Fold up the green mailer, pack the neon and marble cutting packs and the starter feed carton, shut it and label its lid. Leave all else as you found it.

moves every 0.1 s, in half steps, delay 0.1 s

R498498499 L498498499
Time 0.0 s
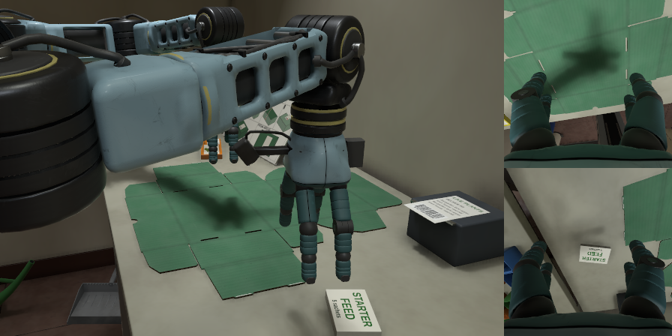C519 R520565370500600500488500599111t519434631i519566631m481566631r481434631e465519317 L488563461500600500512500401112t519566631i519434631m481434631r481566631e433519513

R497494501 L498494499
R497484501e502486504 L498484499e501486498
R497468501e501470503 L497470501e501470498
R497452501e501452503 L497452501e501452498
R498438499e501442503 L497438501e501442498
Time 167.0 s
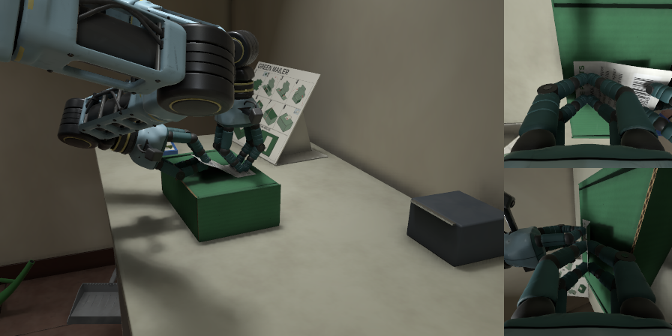C519 R477569457583540538463591483000t519494630i519505631m481506630r481495631e485519389 L496573465500600500409500459000t519504630i519494630m481494629r481504630e423500479

Li500522488
R497496501498500506500t500505498i500492496m500493497r500508496 L497510501t500479487i500532479m500530479r500469478
R500494500493500517500t500501500i500501500m500499500r500501500 L497514501t500475483i500537472m500536473r500464471
R500490500489500524500t500498500i500502500m500502500r500498500 Lt500474483i500537471m500536472
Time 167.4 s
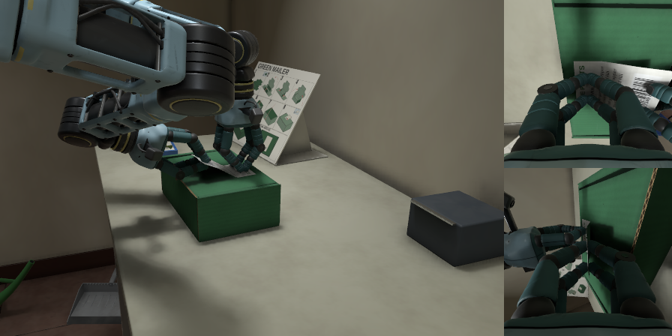C519 R477569457582542538462591483000t519493630i519505631m481507630r481494631e485519389 L496573465500600500409500459000t519504630i519494629m481494629r481504630e423500479

R500490500486500527500t500496500i500504500m500504500r500496500 Li500538471r500463470
R500490500489500524500t500489500i500512499m500511499r500488499 Lt500474483
R500492500493500517500t500479501i500525498m500522500r500478500
R500496500495500511500t500483501i500525497m500518501r500481500
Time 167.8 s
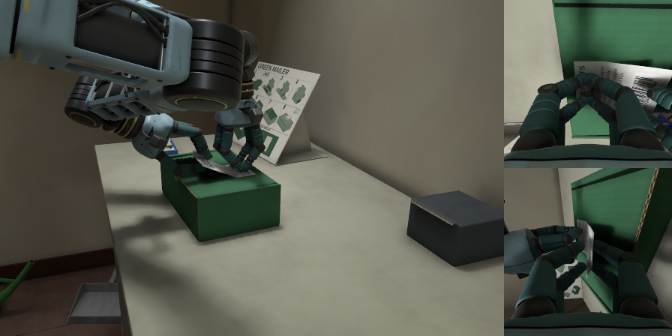C519 R478568457575556534449583477013t519486631i519515632m481514631r481487631e487517386 L496573465500600500409500459000t519504629i519495629m481495629r481504630e423500479

Ri500520496m500511500r500488500
R492498497498502503500m500504500
R491498496498502503500
R487498494
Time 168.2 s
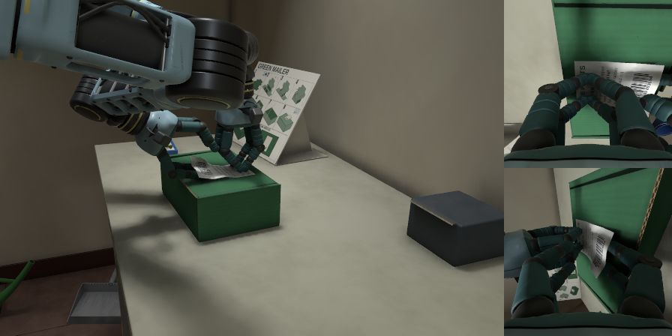C519 R478567457574559534447581476045t519472631i519533630m481529631r481471631e488516385 L496573465500600500409500459000t519504630i519495629m481495629r481504630e423500479

R486498493497500505500i500505499
R480496491497500508500i500504500
R476496489495500511500i500503500
R473496486494502513500i500500501
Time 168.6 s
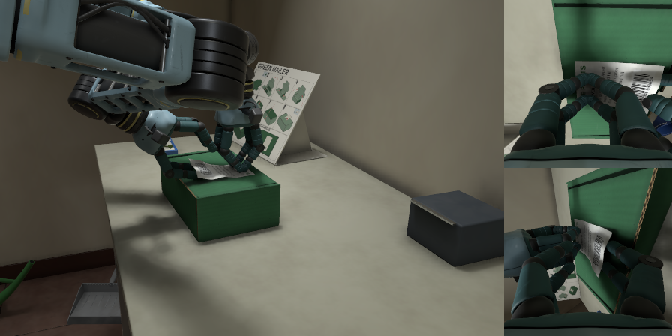C519 R476567456572561533444579475047t519472631i519535629m481529631r481471631e488517385 L496573465500600500409500459000t519504630i519495630m481495629r481504630e423500479

R478498490495502511500i500495502
R481498492496500509500i500494502
R486500495497500505500i500495501
R495500497
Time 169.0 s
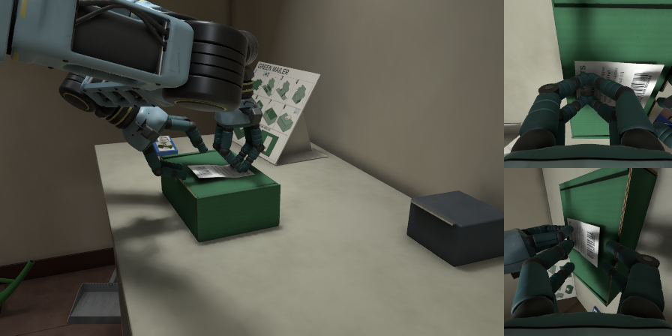C519 R472567454568566531440575473043t519472631i519531631m481529631r481471631e488517385 L496573465501600500409500459000t519504630i519495630m481494629r481504630e423500479

hold
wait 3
R501500503
R502502504
hold
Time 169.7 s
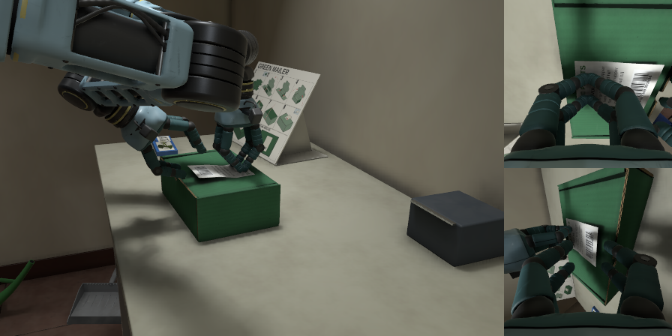C519 R472567454568567531439575472041t519472631i519529631m481529631r481471631e488517385 L496573465500600500409500459000t519504630i519495630m481494629r481504630e423500479

hold
hold
R486494493497500508500t500494500i500505500m500505500r500495500 L497510501
R475488483495502514500t500490500i500509500m500509500r500491500 L497504501
R476482464499510523500i500508500 L492490497
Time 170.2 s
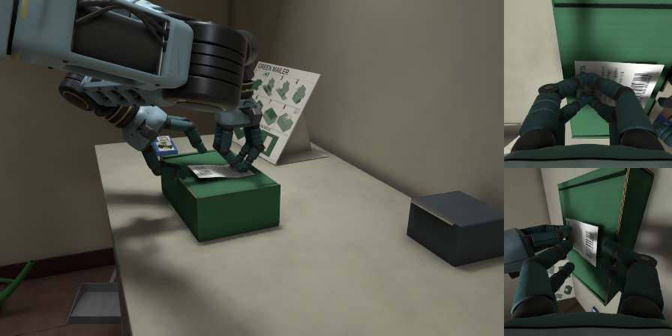C519 R472567454567567530439574472043t519470632i519530631m481529631r481470631e488517385 L496573465500600500409500459000t519504630i519495630m481494629r481504630e423500479

R488476443501518530500 L485476494
R511472423510530536500m500503500 L467474488m500536472
R532470406515540539500 L456484480i500538470
R549472400517548538500 L461508483
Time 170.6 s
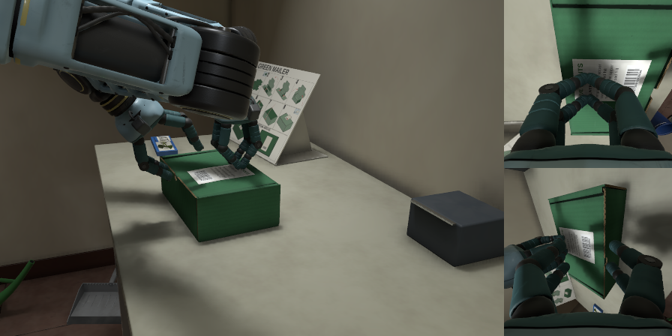C519 R470564447558577526426563478059t519462631i519538631m481537631r481463631e491518379 L494571465500600500409500459000t519504630i519495630m481494629r481504630e421497482

R559472400517552538500 L476526489
R568476406516554537500 L491528496
R574480412513554538500 L495516497
R578480420511556537500 L491490496t500479487i500531478m500530479r500470478
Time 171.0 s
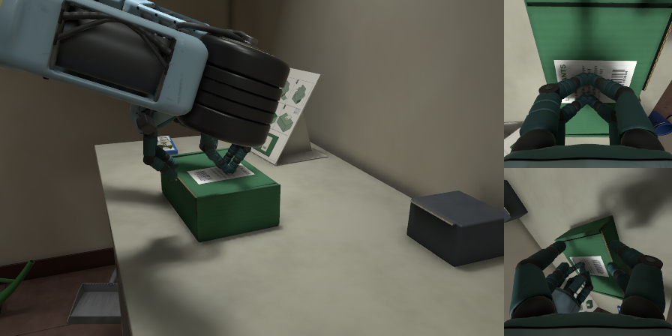C519 R478559430545587519411545507060t519462631i519538631m481538631r481462631e497519358 L489573462500600500409500459000t519504630i519495630m481494630r481503630e419497485

R577482426510554536500 L483476493t500485491i500523485m500522486r500478485
R570484436509550530500 L469474486t500491495i500514492m500513493r500487492e486472517
R560486444505542525500e493478428 L456486482t500498499i500505498m500503499r500496498
R545490458504532519500e494478448 L461508486t500500499i500502499m500500499r500499499
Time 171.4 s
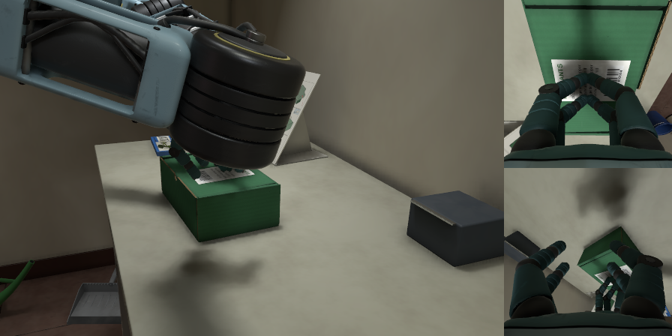C519 R491557418531594513410524537060t519462631i519538631m481538631r481462631e497517339 L487571461500600500409500459000t519505630i519494630m481494630r481504630e418495487

R532492471503524514500 L477526491i500502499m500500499r500499499
R517496485 L489526498t500499499
hold
L491490499
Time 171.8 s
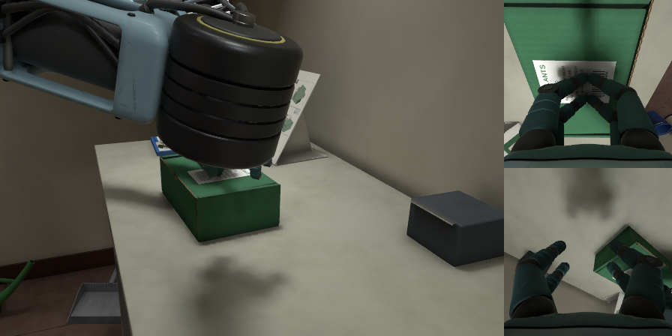C519 R497555412524597511415515551060t519462631i519538631m481538631r481462631e496514331 L483574459500600500409500459000t519507630i519493630m481492630r481506630e416494489

L482474495r500498499
L467474488i500502499
L456486480m500502500
L462510484t500501501i500499501m500499501r500501501
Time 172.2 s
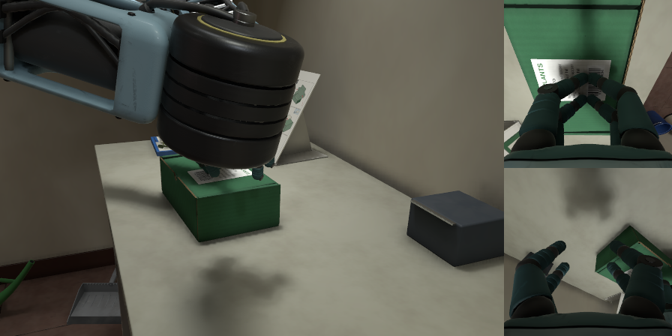C519 R498555412524597511416515552060t519462631i519538631m481538631r481462631e496514331 L481571458500600500409500459000t519507630i519493630m481492630r481505630e415492490

L477526491
L489526498m500500501
L496518499t500499500i500501500m500501500
Lt500498500m500502500r500499500
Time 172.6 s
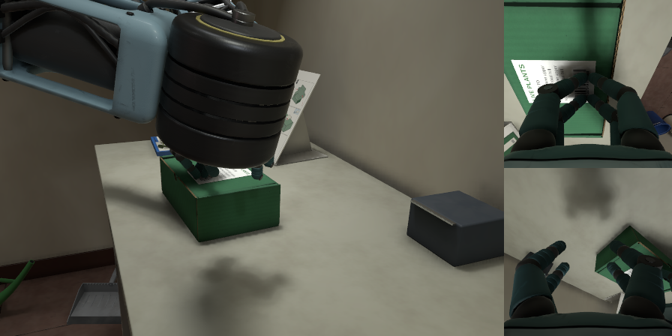C519 R498555412524597511416515552060t519462631i519538631m481538631r481462631e496514331 L476574456500600500409500459000t519508631i519492631m481491631r481507631e414492492

Lt500502500i500498500m500498500r500501500
Lt500491495i500514493m500514493r500486492
Lt500481488i500528481m500528481r500471480
Lt500475483i500536471m500536472r500464471
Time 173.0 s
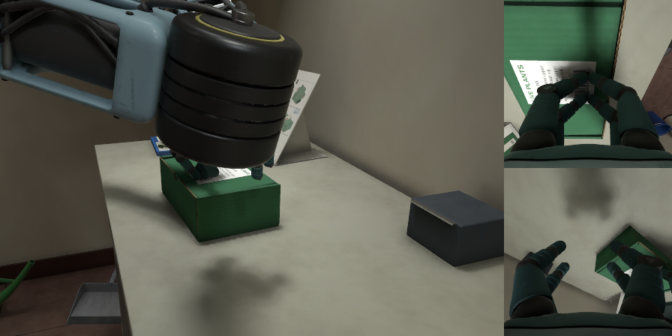C519 R498555412524597511416515552060t519462631i519538631m481538631r481462631e496514331 L476574456500600500409500459000t519507630i519494630m481492630r481505630e414493492

R498498499
L496494499t500481488i500530478m500530478r500470477
L497476501t500501498i500508494m500508494r500493494
L492450512500494500500t500523502i500478502m500479502r500523502
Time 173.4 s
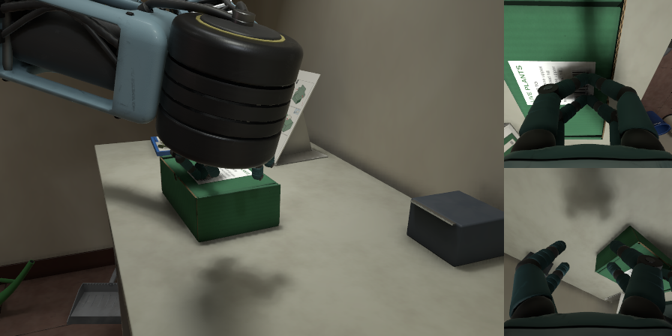C519 R498555411524597511416515552060t519462631i519538631m481538631r481462631e496514331 L476574456500600500409500459000t519505629i519495629m481494629r481504629e414493492

L483426529500486500500t500529502i500466502m500468502r500534502
L470422555500472500500t500527502i500468503
L458436583500460500500
L448454602500450500500
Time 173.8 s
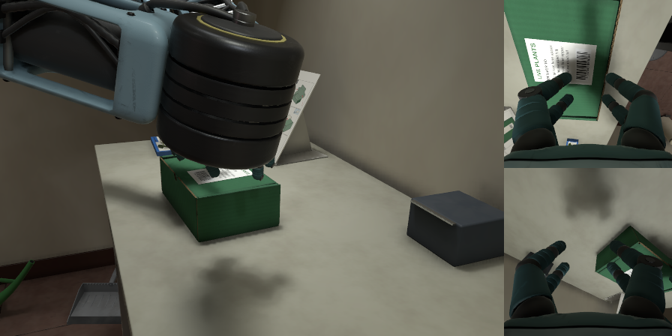C519 R498555411524597511416515552060t519462631i519538631m481538631r481462631e496514331 L474563462500600500413500450052t519535631i519467631m481466631r481533631e409488495

L442466613499444502500e423476549
L440472617499442502500
L440472617499440502500
L440474617502440501500
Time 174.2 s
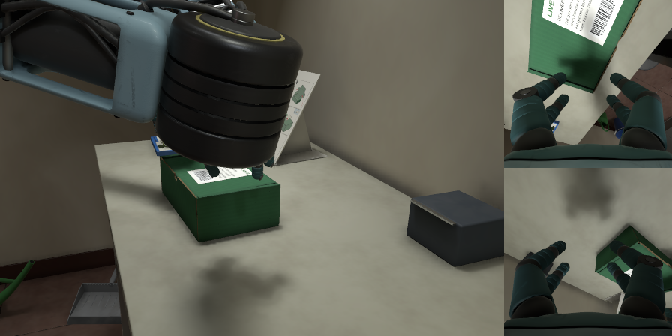C519 R498555412524597511416515552060t519462631i519538631m481538631r481462631e496514331 L465557481500600499433500425060t519538631i519462631m481462631r481537631e396483504

L443474616502440501500
L445476610502444501500
L449478601502450501500
L457480582502458501500
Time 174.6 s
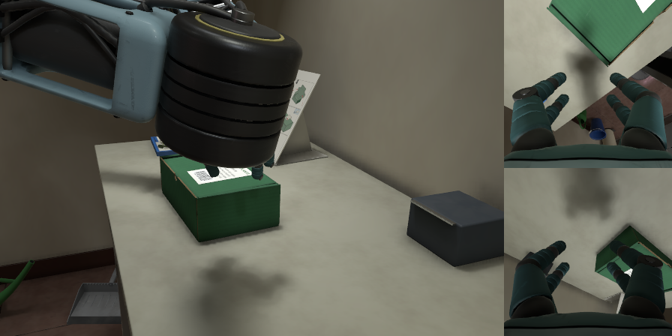C519 R498555412524597511416515552060t519462631i519538631m481538631r481462631e496514331 L455553500500600500462500407060t519538631i519462631m481462631r481538631e382482510

L467486562502468501500
L480490540500480500500
L489494519
hold
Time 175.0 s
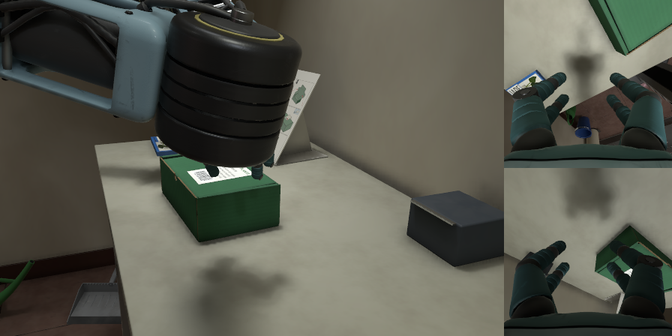C519 R498555412524597511416515552060t519462631i519538631m481538631r481462631e496514331 L450551510500600499479500402060t519538631i519462631m481462631r481538631e375483512

hold
hold
hold
hold
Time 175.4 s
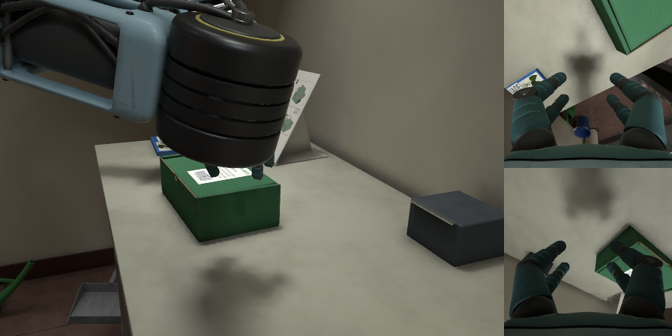C519 R498555412524597511416515552060t519462631i519538631m481538631r481462631e496514331 L450550510500600500480500402060t519538631i519462631m481462631r481538631e374483512

hold
hold
hold
hold
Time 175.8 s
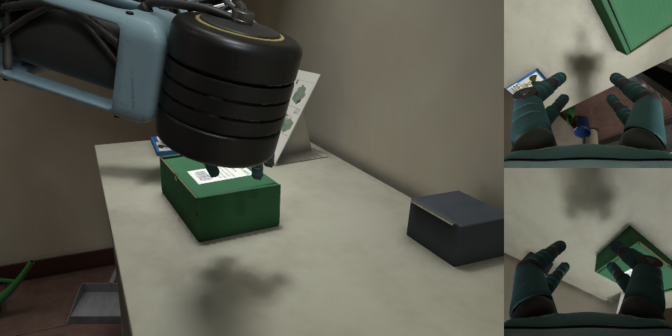C519 R498555412524597511416515552060t519462631i519538631m481538631r481462631e496514331 L450550510500600500480500402060t519538631i519462631m481462631r481538631e374483512

done
